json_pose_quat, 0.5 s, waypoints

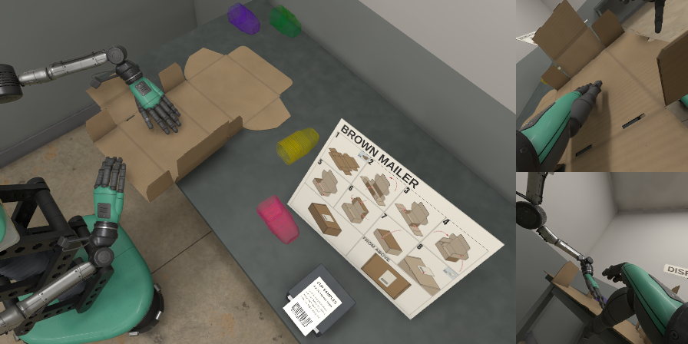R 311 -63 858, 59 69 -41, 28 31 91, 96, tips 15 -12 123, 21 105 124, 4 107 125, -13 107 122, -28 105 102. L 517 93 799, 3 -8 -100, -13 99 -8, 30, tips 55 -104 74, 26 -144 97, 4 -155 100, -18 -145 97, -39 -121 88. Base. Camera 304 -692 1794, 32 37 -87, 78 -62 2
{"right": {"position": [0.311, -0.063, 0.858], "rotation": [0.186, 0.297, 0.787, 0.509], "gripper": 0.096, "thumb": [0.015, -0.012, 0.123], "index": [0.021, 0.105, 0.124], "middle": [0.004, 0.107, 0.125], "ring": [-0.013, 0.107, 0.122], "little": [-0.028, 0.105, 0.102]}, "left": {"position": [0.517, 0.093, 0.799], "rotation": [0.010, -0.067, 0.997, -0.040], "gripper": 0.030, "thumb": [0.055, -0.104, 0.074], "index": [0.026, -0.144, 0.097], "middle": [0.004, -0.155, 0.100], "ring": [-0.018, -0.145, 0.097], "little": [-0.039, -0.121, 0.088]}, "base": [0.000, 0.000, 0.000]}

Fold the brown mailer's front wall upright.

{"right": {"position": [0.313, -0.055, 0.851], "rotation": [0.189, 0.300, 0.784, 0.509], "middle": [0.004, 0.106, 0.125], "ring": [-0.013, 0.107, 0.121], "little": [-0.029, 0.105, 0.102]}, "left": {"position": [0.512, 0.098, 0.784], "rotation": [-0.001, -0.057, 0.998, 0.001], "gripper": 0.015, "thumb": [0.056, -0.104, 0.074], "index": [0.026, -0.144, 0.096], "middle": [0.012, -0.124, 0.124], "little": [-0.039, -0.123, 0.085]}}
